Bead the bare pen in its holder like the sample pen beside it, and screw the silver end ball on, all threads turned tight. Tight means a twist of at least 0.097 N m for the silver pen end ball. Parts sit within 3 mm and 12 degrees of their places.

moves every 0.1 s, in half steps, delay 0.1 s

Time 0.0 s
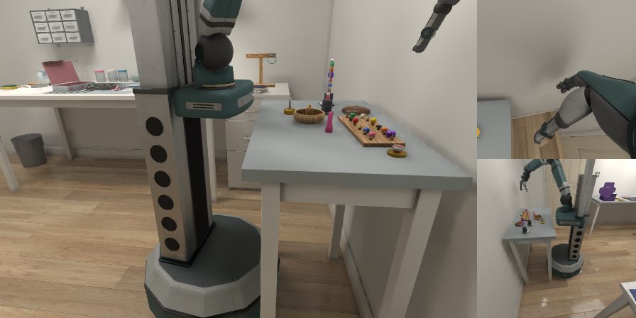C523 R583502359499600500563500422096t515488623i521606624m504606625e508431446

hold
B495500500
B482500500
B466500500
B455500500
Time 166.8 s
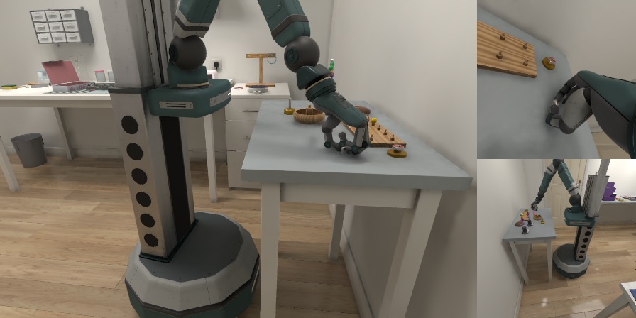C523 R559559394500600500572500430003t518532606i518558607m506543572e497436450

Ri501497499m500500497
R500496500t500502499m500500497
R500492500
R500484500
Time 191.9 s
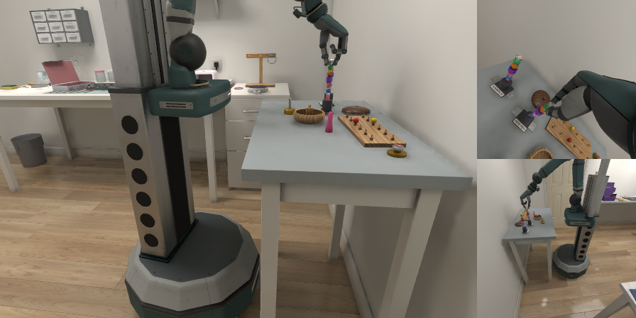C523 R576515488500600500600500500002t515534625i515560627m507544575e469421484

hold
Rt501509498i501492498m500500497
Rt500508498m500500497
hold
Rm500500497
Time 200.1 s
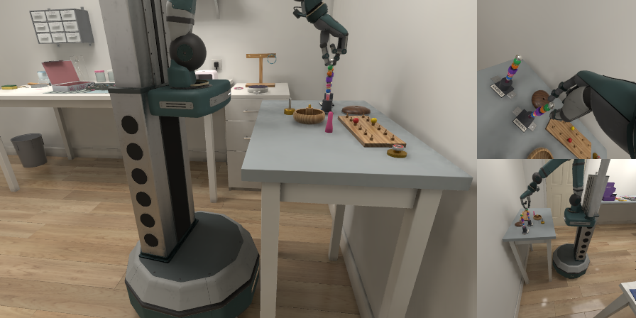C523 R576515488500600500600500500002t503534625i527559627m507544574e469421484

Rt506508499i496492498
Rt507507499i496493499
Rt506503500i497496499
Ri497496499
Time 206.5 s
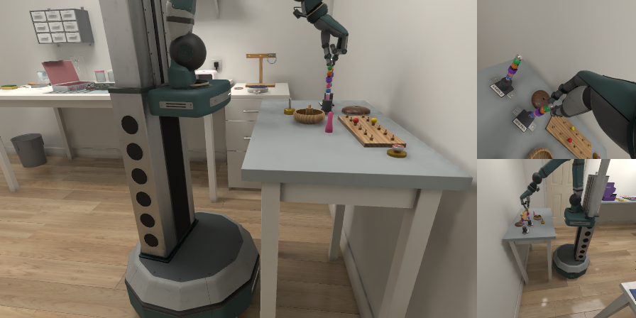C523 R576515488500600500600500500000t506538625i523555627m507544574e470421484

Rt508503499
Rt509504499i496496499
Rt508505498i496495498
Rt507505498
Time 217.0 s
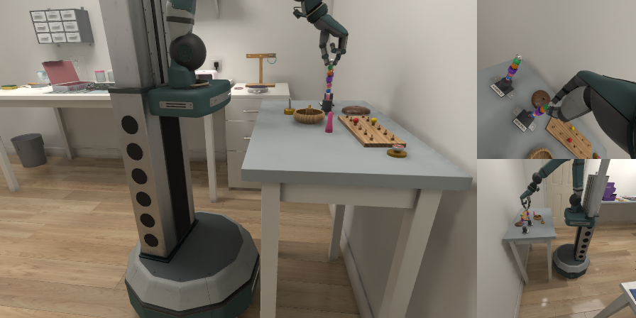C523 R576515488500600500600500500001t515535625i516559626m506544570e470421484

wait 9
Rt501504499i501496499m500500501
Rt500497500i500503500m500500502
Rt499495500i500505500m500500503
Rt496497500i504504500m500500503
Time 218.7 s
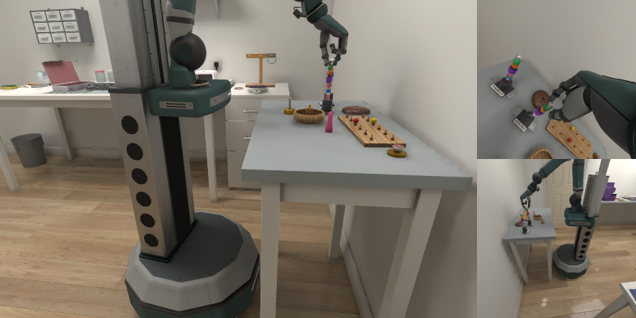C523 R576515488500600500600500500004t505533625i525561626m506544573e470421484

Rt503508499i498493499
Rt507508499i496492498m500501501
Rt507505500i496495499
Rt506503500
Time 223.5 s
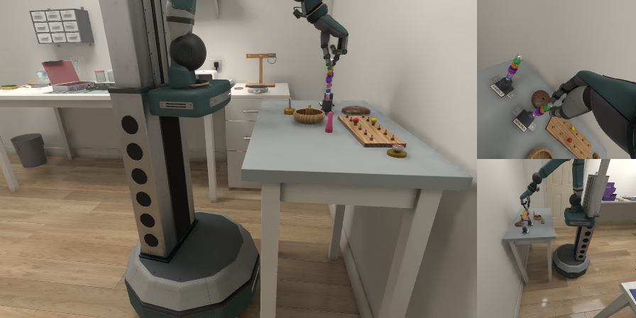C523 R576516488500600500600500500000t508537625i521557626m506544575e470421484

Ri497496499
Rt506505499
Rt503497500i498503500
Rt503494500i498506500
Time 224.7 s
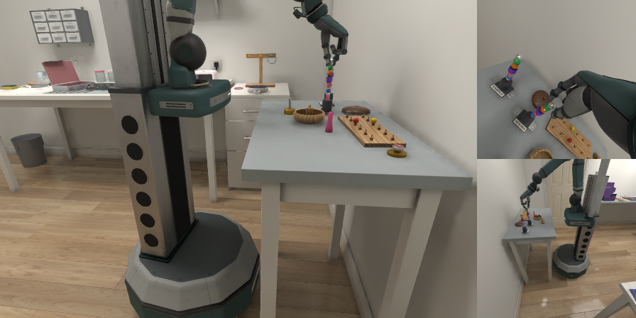C523 R576516488500600500600500500000t502537625i527558626m506544575e470421484

Rt507505500i496494499
Rt506503500i497496499
Rt506503499
Rt507503499i497497498
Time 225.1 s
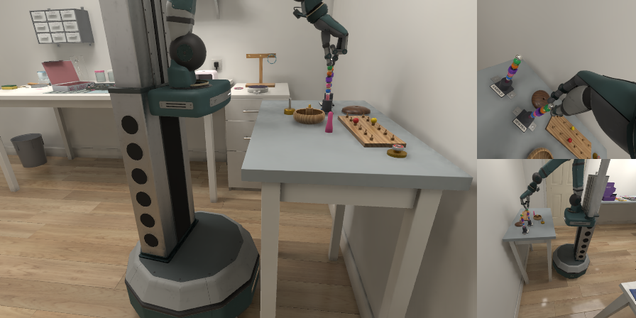C523 R576515488500600500600500500000t506539625i524555626m506544575e470421484

Rt507503499i496497498
Rt508503499i496497499
Rt509504499i496496499
Rt508505498i496496498
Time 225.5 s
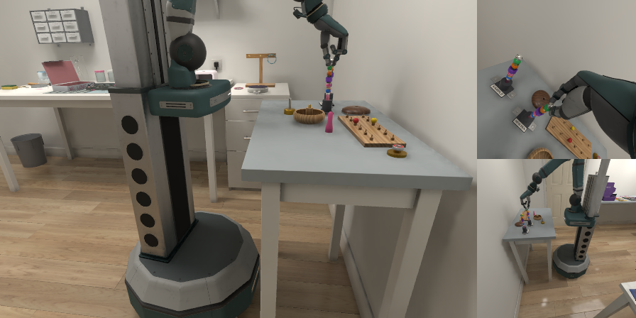C523 R576516488500600500600500500000t510537625i520558626m506544575e470421484

Rt507505498i497495498
Rt504498500i498502500
Rt503495500i499505500
Rt502493500i499507500
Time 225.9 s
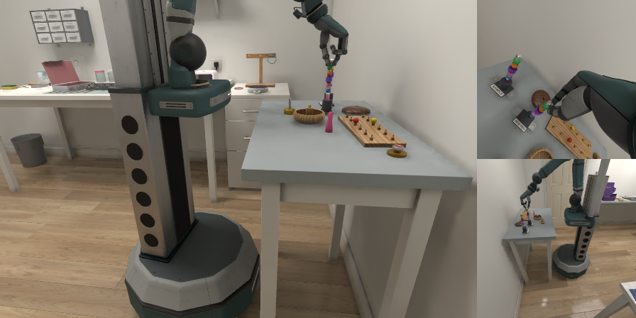C523 R576516488500600500600500500000t514536624i516558626m506544575e470421484

Rt500495500i501505500
Rt494498500i505502500
Rt490502500i510498500
Rt488506500i511495500
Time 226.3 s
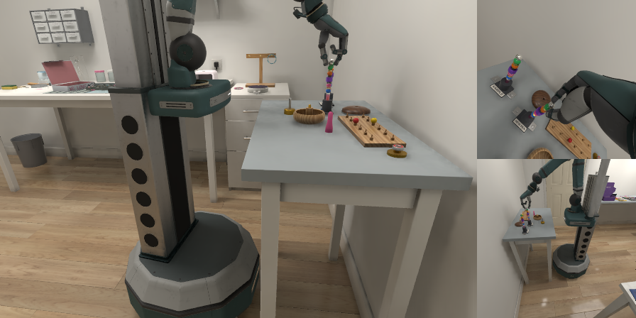C523 R576515488500600500600500500008t512530625i519563626m506544575e470421484

Rt492507500i507494500
Rt498507500i501493500
Rt505508500i497492499
Rt507508499i496492498
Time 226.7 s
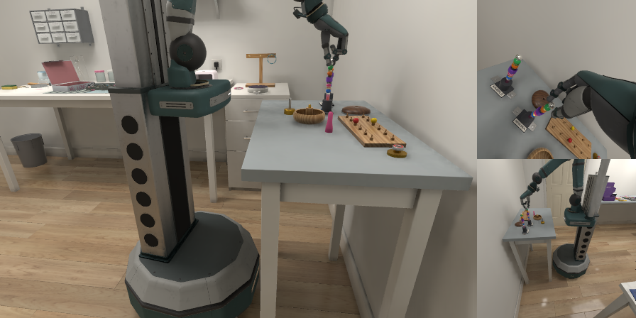C523 R576516488500600500600500500000t503538625i527556626m506544575e470421484

Rt506504500i496496499
Rt506503500
Rt506502500i497497499
Rt507502499i497497498
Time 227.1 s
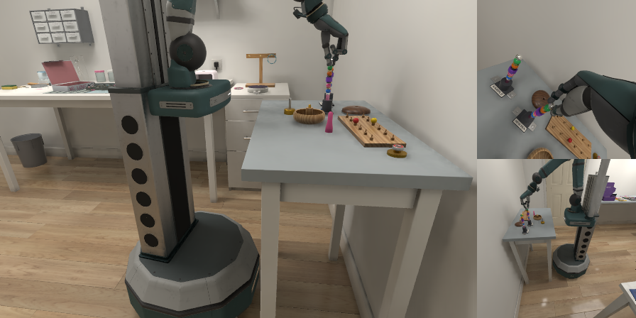C523 R576515488500600500600500500000t506539625i524556626m506544575e470421484

Rt508503499i496497498
Rt508503498i495496498
Rt508504498
Rt507505498i497495498
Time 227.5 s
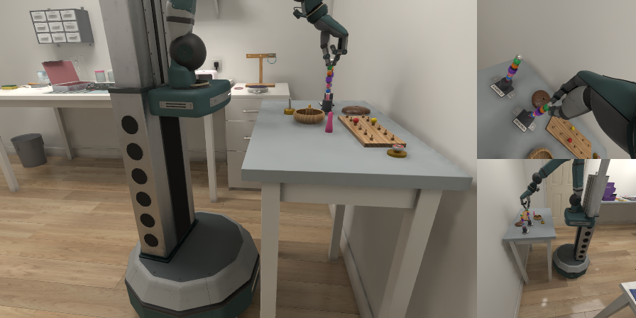C523 R576516488500600500600500500000t511537625i518558626m506544575e470421484

Rt506505499
Rt503497500i498503500
Rt503494501i499507501
Rt502494501
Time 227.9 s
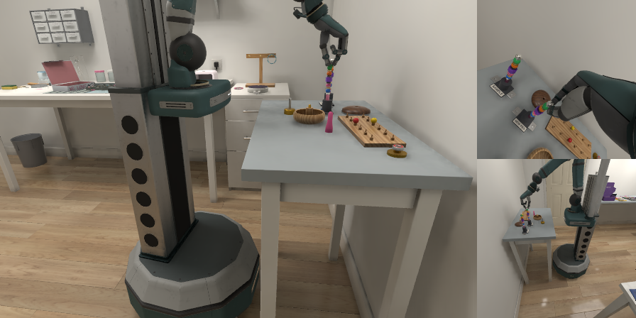C523 R576516488500600500600500500001t514535624i516558626m506544575e470421484

Rt497496500i503504500
Rt491500500i508500500
Rt488504500i511496500
Rt490506500i510494500
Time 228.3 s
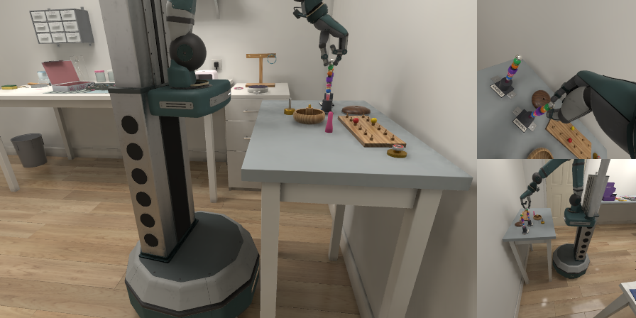C523 R576515488500600500600500500007t510531625i521563626m506544575e470421484

Rt496507500i504494500
Rt502508499i498493499
Rt506508499i495492498
Rt507505500i496495499
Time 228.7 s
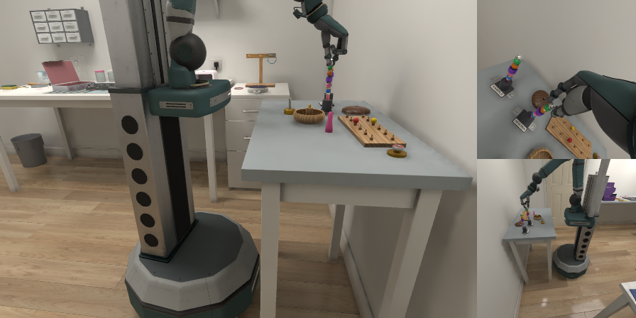C523 R576516488500600500600500500000t504539625i526555626m506544575e470421484

Rt506503500
Ri497497499
Rt507503499i497497498
Rt507503499i496497498
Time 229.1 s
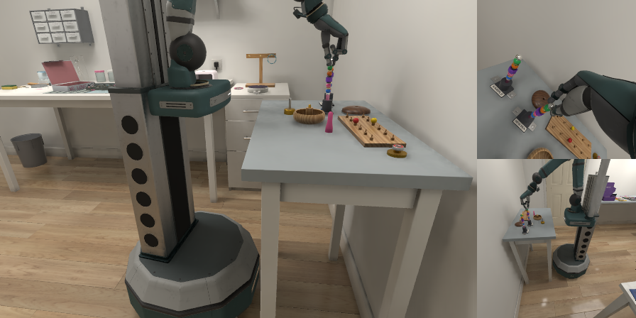C523 R576515488500600500600500500000t506539625i523556626m506544575e470421484

Rt508503498i496496498
Rt508504498i496496498
Rt508505498i496495498
Rt507505499
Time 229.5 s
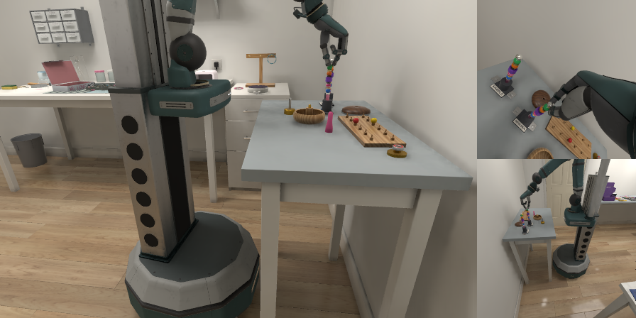C523 R576516488500600500600500500000t511537625i518558626m506544575e470421484

Rt504498500i498502500
Rt502495501i499505501
Rt502494500i499507500
R500500500t499496500i502505500
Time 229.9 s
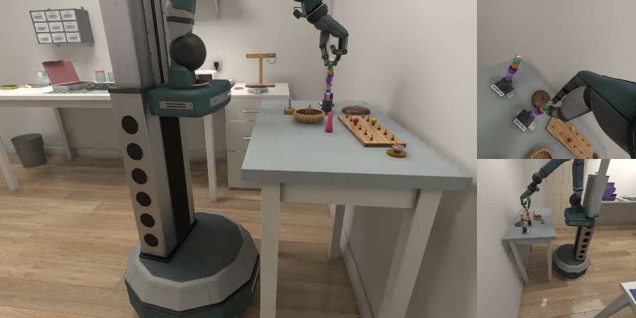C523 R576516488500600500600500500004t515533625i515561626m506544575e470421484

Rt493499500i506502500
Rt489503500i511497500
Rt489506500i511494500
Rt494507500i506494500
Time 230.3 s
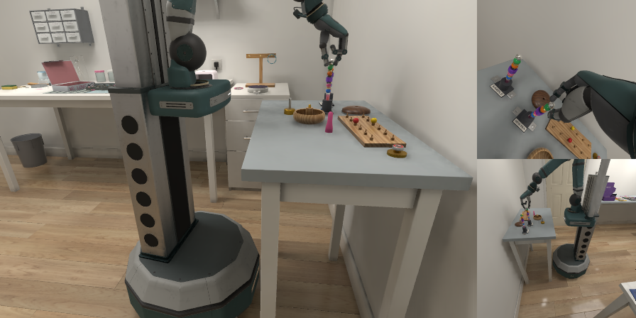C523 R576516488500600500600500500006t507532625i524562626m506544575e470421484

Rt500507500i500493500
Rt505508499i496492499
Rt506507499i495492498
Rt506504500i497496499
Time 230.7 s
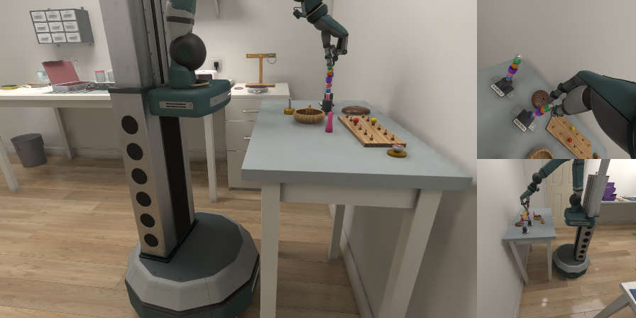C523 R576516488500600500600500500000t505540625i526555626m506544575e470421484

Rt506502500i497497499
Rt507503499i497497498
Rt507503499i496497498
Rt508503498i496497498
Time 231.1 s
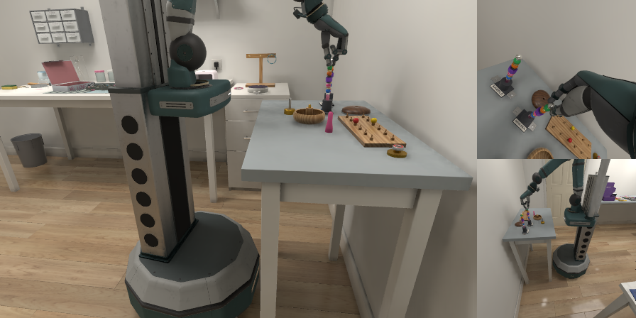C523 R576516488500600500600500500000t507538625i523556626m506544575e470421484

Rt508503498i496496498
Rt507504498i496496498
Rt507504499i497496499
hold
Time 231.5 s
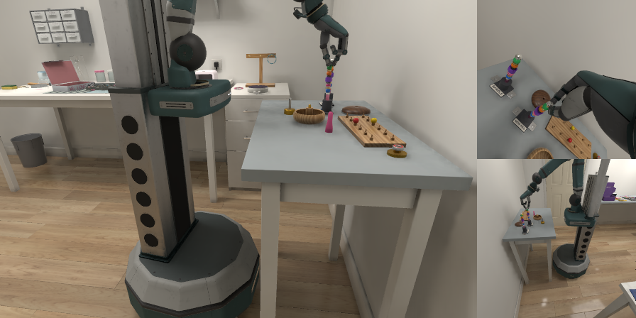C523 R576516488500600500600500500000t512538624i517556625m506544575e470421484

Rt504496501i499505501
Rt503492501i499508501
Rt501493500i500507500
Rt495497500i504503500
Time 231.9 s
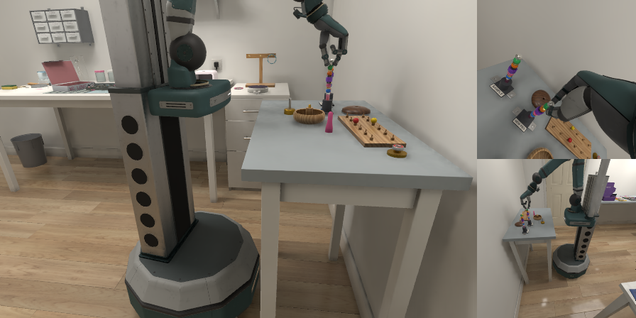C523 R576516488500600500600500500005t516533625i515562626m506544575e470421484

Rt490501500i509499500
Rt488505500i511496500
Rt491507500i508494500
Rt498507500i503494500
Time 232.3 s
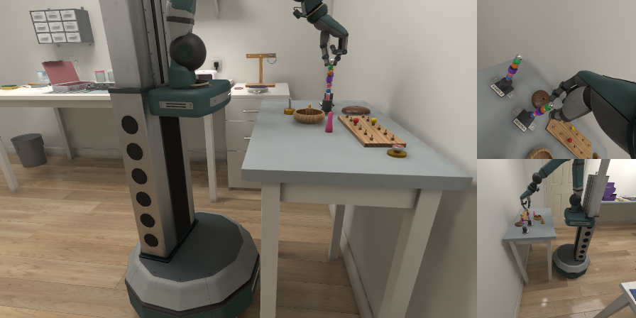C523 R576516488500600500600500500004t505533625i526561626m506544575e470421484

Rt504508499i498493499
Rt507508499i496492498
Rt506504500i496495499
hold
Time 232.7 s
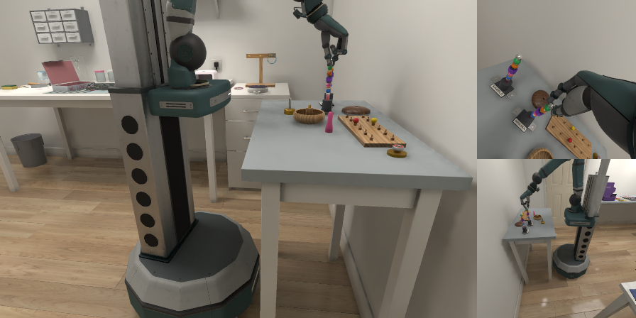C523 R576516488500600500600500500000t506540625i526555626m506544575e470421484

Rt506502500i497497499
Rt507502499i496497498
Rt508502499i496497498
Rt508503498i496497498
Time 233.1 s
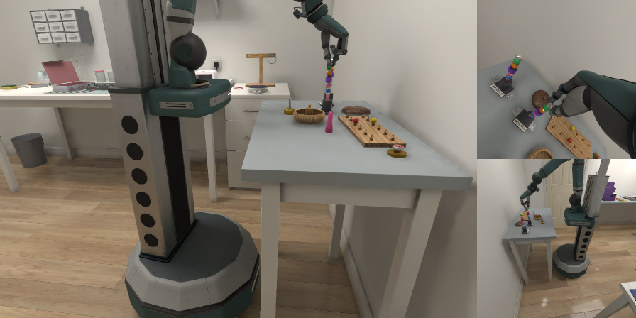C523 R576516488500600500600500500000t508539625i522556626m506544575e470421484

Rt507503498i496496498
Rt507503499i496496499
hold
Rt504496501i498504501
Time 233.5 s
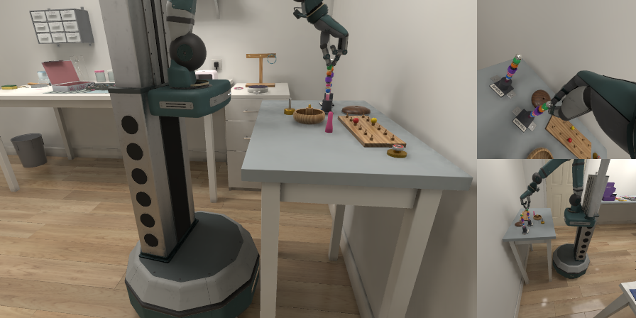C523 R576516488500600500600500500000t512538624i516556626m506544575e470421484

Rt503493501i499507501
Rt503492500i499508500
Rt499495500i503505500
Rt492499500i507501500
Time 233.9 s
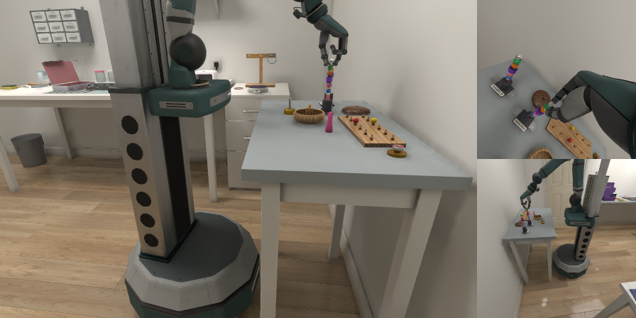C523 R576516488500600500600500500006t515532625i515562626m506544575e470421484

Rt488504500i511497500
Rt489507500i510494500
Rt495507500i505494500
Rt501507500i499493499
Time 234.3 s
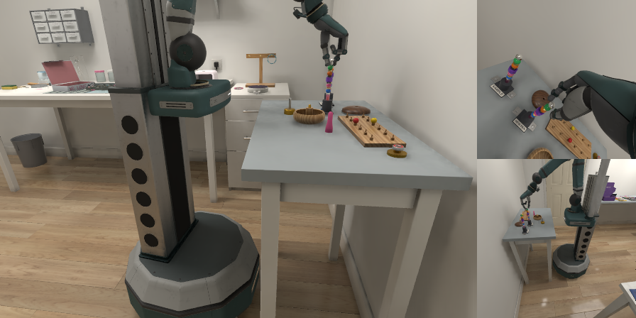C523 R576516488500600500600500500002t503535625i527559626m506544575e470421484

Rt506508499i496492498
Rt508505500i496494499
hold
Ri497497499
